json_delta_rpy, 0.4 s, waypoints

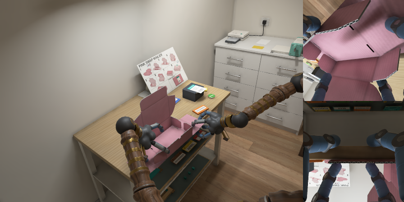R 723 -227 797, 85 -1 -53, 38 70 60, 68, tips 0 -46 179, 46 0 179, 8 42 177, -41 -8 178. L 785 118 867, 2 -55 -83, -4 83 -55, 152, tips 0 85 179, 87 -1 179, 0 -86 179, -87 -1 179. Base. Camera 172 698 1683, 60 -59 -54, -74 -67 -10

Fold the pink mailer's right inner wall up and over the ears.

{"right": {"position": {"x": -55.0, "y": -19.8, "z": -5.4}, "rotation": {"roll": -0.1, "pitch": -13.5, "yaw": -1.8}, "grip": 0.37, "index": {"index_x": -0.3, "index_y": 0.2, "index_z": -0.7}, "middle": {"middle_x": -7.1, "middle_y": 4.4, "middle_z": 1.6}, "ring": {"ring_x": -4.8, "ring_y": 7.6, "ring_z": 1.8}}, "left": {"position": {"x": -1.3, "y": -3.9, "z": -3.9}, "rotation": {"roll": -1.4, "pitch": -0.1, "yaw": -0.5}, "grip": 0.79, "thumb": {"thumb_x": 0.0, "thumb_y": 2.9, "thumb_z": -0.1}, "index": {"index_x": -0.7, "index_y": 1.1, "index_z": 0.1}, "middle": {"middle_x": 0.0, "middle_y": -0.4, "middle_z": 0.0}, "ring": {"ring_x": 3.1, "ring_y": -0.1, "ring_z": 1.0}}}
